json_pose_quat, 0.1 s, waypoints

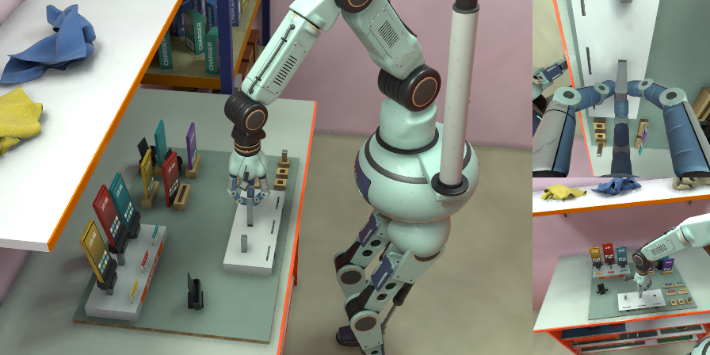R 411 201 122, -2 -1 -100, 75 -66 -1, 13, tips 0 -14 146, 12 7 146, -13 8 147. Base. Camera 514 1472 1231, -9 -77 -63, -99 11 0
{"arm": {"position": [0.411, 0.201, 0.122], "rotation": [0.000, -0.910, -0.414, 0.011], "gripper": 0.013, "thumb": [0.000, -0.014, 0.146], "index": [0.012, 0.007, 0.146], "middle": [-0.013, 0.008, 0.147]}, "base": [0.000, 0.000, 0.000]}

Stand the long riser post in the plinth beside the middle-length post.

{"arm": {"position": [0.411, 0.201, 0.116], "rotation": [0.002, -0.910, -0.414, 0.013], "gripper": 0.000, "thumb": [0.000, -0.008, 0.144], "index": [0.006, 0.000, 0.142]}}
